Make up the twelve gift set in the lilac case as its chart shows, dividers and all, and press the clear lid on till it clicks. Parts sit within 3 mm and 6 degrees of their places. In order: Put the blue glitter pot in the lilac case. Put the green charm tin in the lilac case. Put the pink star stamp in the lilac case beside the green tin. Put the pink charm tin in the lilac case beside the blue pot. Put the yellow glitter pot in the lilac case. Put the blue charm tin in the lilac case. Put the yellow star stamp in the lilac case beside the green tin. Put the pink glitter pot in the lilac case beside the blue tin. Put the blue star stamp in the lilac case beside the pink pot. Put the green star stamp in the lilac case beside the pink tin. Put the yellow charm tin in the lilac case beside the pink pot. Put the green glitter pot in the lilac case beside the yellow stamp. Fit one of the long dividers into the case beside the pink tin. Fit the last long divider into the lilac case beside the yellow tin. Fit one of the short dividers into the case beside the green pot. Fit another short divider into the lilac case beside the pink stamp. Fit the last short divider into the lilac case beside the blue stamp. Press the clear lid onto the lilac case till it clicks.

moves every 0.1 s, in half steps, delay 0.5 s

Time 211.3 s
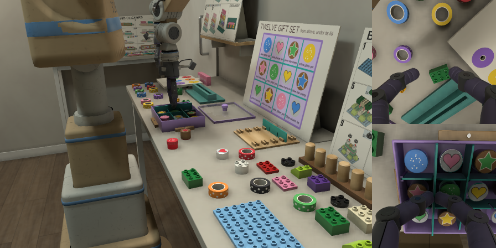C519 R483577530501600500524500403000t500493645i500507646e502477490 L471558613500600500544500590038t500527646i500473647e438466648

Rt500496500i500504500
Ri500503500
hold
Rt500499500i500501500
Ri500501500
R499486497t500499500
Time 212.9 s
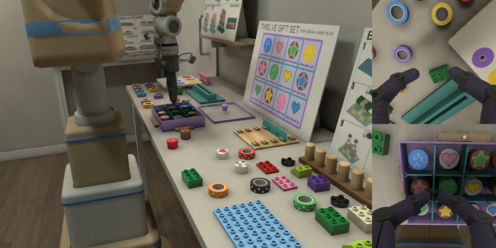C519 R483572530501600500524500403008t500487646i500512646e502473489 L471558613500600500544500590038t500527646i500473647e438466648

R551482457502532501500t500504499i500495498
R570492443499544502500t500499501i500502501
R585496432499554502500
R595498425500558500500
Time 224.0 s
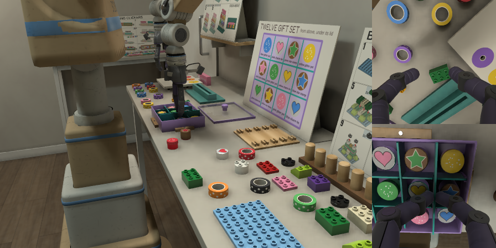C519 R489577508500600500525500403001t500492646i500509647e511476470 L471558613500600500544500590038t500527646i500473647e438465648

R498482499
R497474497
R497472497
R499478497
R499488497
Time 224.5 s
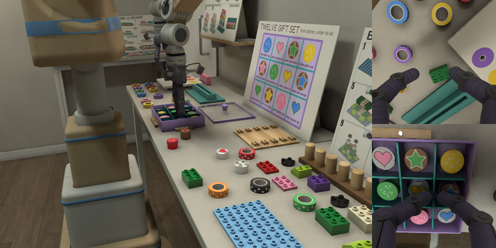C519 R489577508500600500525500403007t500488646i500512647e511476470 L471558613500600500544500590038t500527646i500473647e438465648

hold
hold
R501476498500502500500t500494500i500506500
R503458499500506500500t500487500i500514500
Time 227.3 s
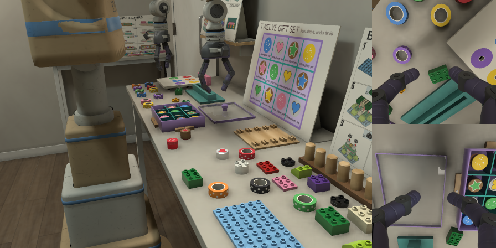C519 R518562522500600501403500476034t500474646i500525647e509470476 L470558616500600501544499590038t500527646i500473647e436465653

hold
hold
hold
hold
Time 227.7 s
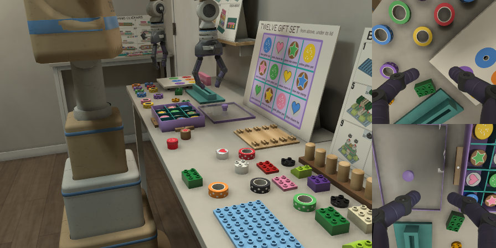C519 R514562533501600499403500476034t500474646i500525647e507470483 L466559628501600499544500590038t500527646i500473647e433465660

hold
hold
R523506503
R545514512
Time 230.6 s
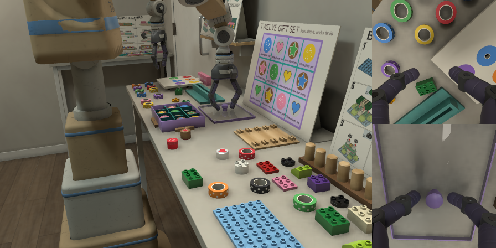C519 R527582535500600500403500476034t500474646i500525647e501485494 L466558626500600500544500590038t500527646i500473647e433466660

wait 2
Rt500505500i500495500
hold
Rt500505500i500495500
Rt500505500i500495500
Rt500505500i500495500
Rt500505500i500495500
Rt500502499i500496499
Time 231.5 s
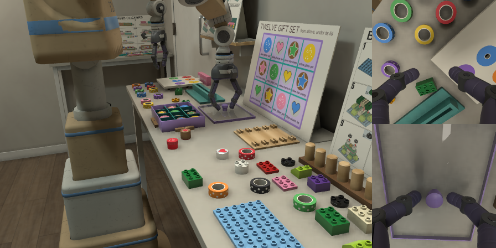C519 R527582535500600500403500475027t500478646i500522647e501484494 L466558626500600500544500590038t500527646i500473647e433466660

Rt500508497i500487495
Rt500514493i500479490
Rt500516493i500477489
R498484495t500516493i500477489
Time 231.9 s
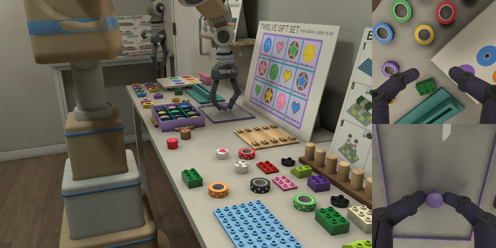C519 R527582535500600500403500475019t500482646i500518647e501484494 L466558626500600500544500590038t500527646i500473647e433466660

R496460494t500513495i500480492
R494434493t500508497i500487495
R490420493t500507498i500490497
R475426487t500509497i500487495
R452448480t500511496i500485494
R427470471t500513495i500482493
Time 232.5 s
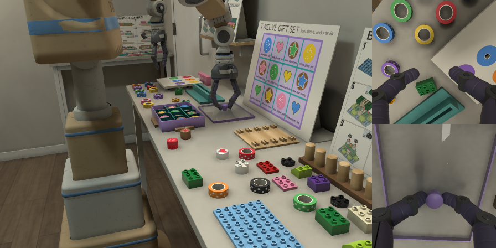C519 R527581535500600500403500475016t500484645i500516646e502484494 L466558626500600500544500590038t500527646i500473647e433466660

R403486461t500514494i500480491e516490452
R392496458501498503500t500515493i500477490e509482465
R382498454t500516493i500476489e504484476
R390500458499498502500e503494488
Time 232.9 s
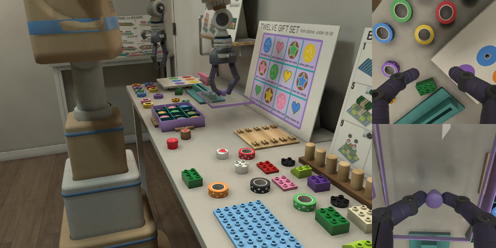C519 R524566533501600500403501475017t500483646i500517646e506472486 L466558626500600500544500590038t500527646i500473647e433466660

R403504461
R431512473
R452528480
R472526488
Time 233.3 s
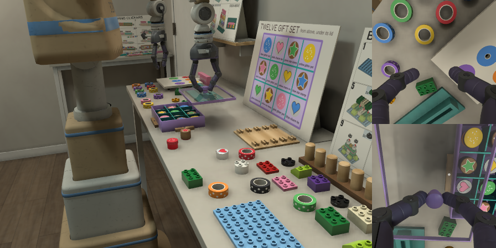C519 R505563526501600501403501474016t500484645i500517646e508469478 L466558626500600500544500590038t500527646i500473647e433466660

R487514495
hold
hold
hold
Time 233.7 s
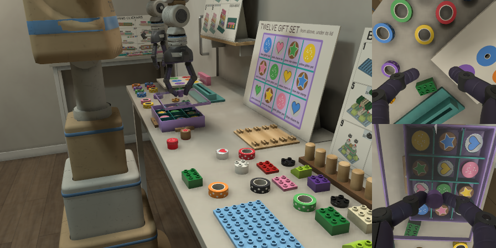C519 R488565520501600501404501474016t500484645i500517646e508472478 L466558626500600500544500590038t500527646i500473647e433466660

hold
hold
hold
R501498498
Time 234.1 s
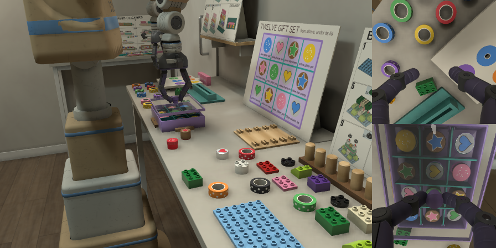C519 R486569519500600500404500474016t500484645i500517646e508474478 L466558626500600500544500590038t500527646i500473647e433466660

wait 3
R497508497500498500500
R497518497
R499516497
hold
R498502499
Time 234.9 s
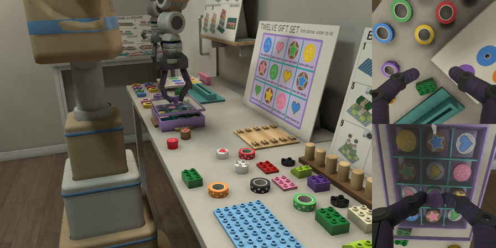C519 R486569519500600500404500474016t500484645i500517646e508474478 L466558626500600500544500590038t500527646i500473647e433466660

R496504498
R497506497
R499506497
R499506497
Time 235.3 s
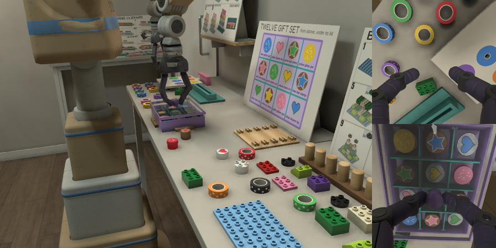C519 R486572519500600500404500473016t500484645i500517646e508476478 L466558626500600500544500590038t500527646i500473647e433466660

R499506497
R497504497
hold
hold
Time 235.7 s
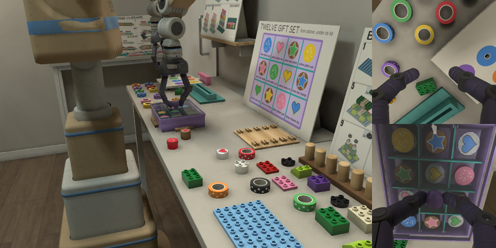C519 R486573519500600500404500473016t500484645i500517646e508477479 L466558626500600500544500590038t500527646i500473647e433466660

R499504497
R499510497
R499516497
R499520497
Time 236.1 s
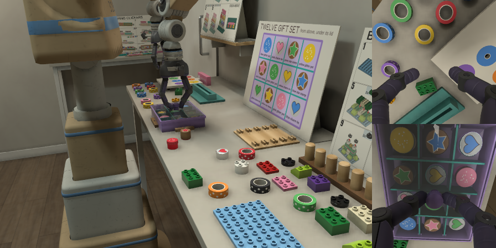C519 R486575519500600500404500473016t500484645i500517646e508478479 L466558626500600500544500590038t500527646i500473647e433466660

hold
R497516497
R497508497
R497500497
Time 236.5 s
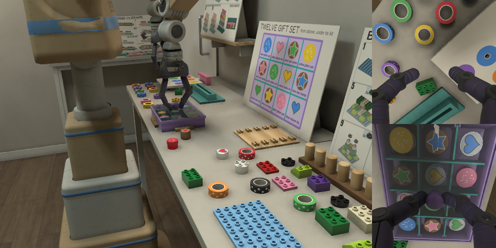C519 R486575519500600500404500473015t500484645i500517646e508479479 L466558626500600500544500590038t500527646i500473647e433465660

R497494497
R497488497
R497488497
hold
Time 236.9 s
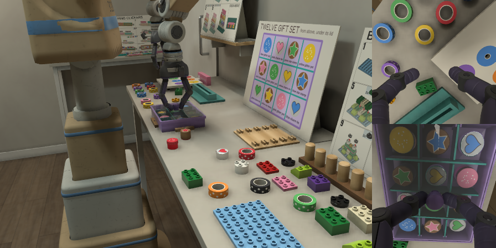C519 R486575519500600500404501473015t500485645i500517645e508479479 L466558626500600500544500590038t500527646i500473647e433466660

hold
hold
R498498499
R499502497
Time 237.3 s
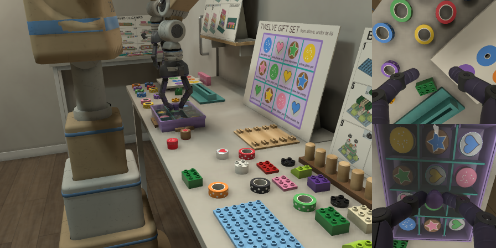C519 R486574519500600500404500473016t500484645i500516646e508478479 L466558626500600500544500590038t500527646i500473647e433466660

R499502497
hold
hold
Rt500508497i500488496
Rt500499500i500499500
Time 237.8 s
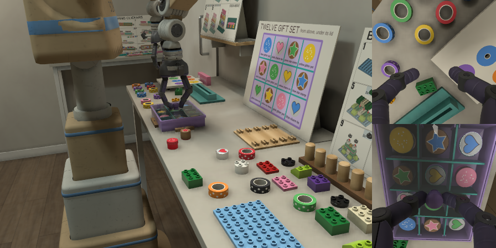C519 R486574519500600500404500473016t500484645i500516646e508478479 L466558626500600500544500590038t500527646i500473647e433466660

Rt500498500i500502500
Rt500496500i500504500
Rt500494500i500506500
Rt500494500i500506500
Ri500504500
hold
R497488497
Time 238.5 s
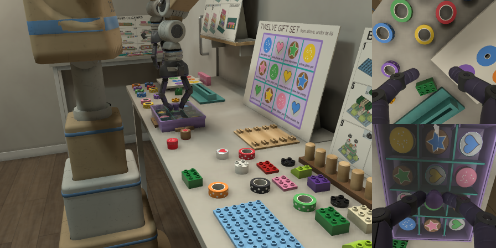C519 R486575519500600500404500473020t500482646i500518646e508479479 L466558626500600500544500590038t500527646i500473647e433466660

R497468497
R499446497
R498430499
R501426492e498438488
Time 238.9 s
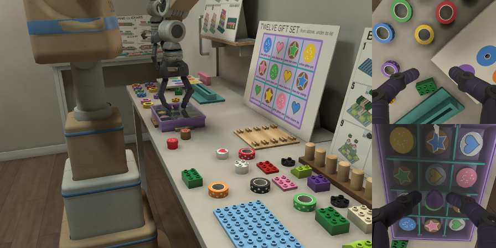C519 R486575519500600500404500473032t500475646i500524646e508479479 L466558626500600500544500590038t500527646i500473647e433466660

R506432481e499428476
R516448463e500438459
R525470446e503462441
R535486428
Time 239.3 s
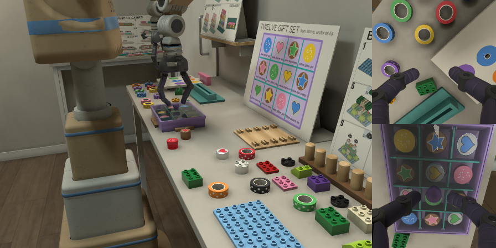C519 R486569519500600500404500473033t500475646i500525646e508475478 L466558626500600500544500590038t500527646i500473647e433466660

R544494412
R549498401
R550500397
R549498399
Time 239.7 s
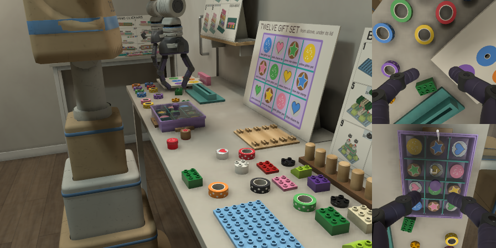C519 R488555514500600500404501473033t500475646i500525646e508460469 L466558626500600500544500590038t500527646i500473647e433465660

R550498404e472500401
R543498414
R531498437
R516498461
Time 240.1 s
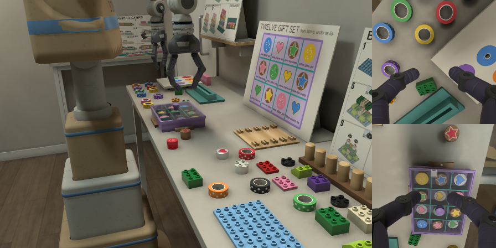C519 R498554496500600501404500473033t500475646i500525646e508460447 L466558626500600500544500590038t500527646i500473647e433465660

R507498483
hold
hold
hold
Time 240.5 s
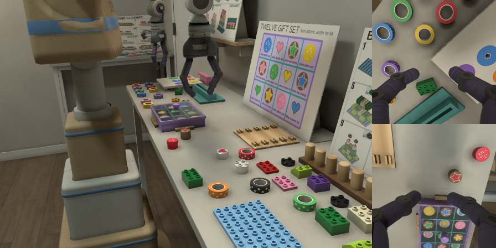C519 R507555479500600501404500473033t500475646i500525646e503460432 L466558626500600500544500590038t500527646i500473647e433466660

hold
hold
R497498501
hold
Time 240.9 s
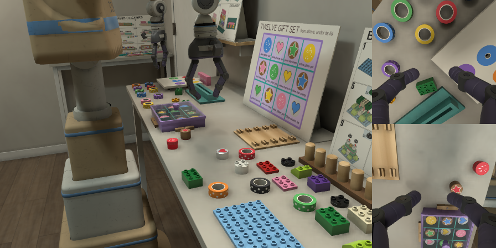C519 R509555475500600500404500473033t500475646i500525646e501460428 L466558626500600500544500590038t500527646i500473647e433466660

hold
hold
hold
hold
hold
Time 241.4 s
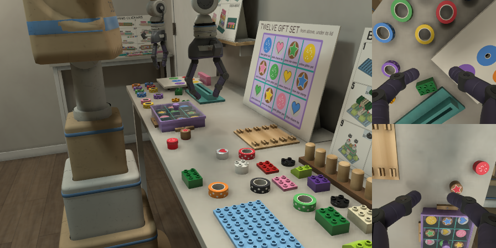C519 R509555475500600500404500473033t500475646i500525646e501460428 L466558626500600500544500590038t500527646i500473647e433466660

hold
hold
hold
hold
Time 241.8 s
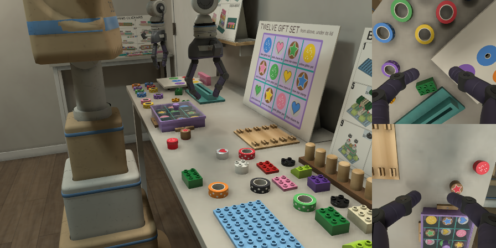C519 R509555475500600500404500473033t500475646i500525646e501460428 L466558626500600500544500590038t500527646i500473647e433466660

hold
hold
hold
hold
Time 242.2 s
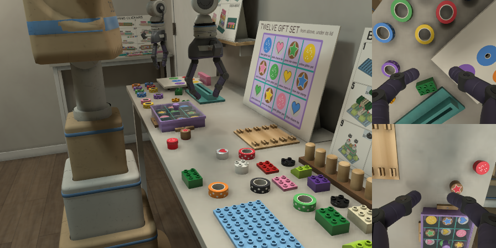C519 R509555475500600500404500473033t500475646i500525646e501460428 L466558626500600500544500590038t500527646i500473647e433466660

done
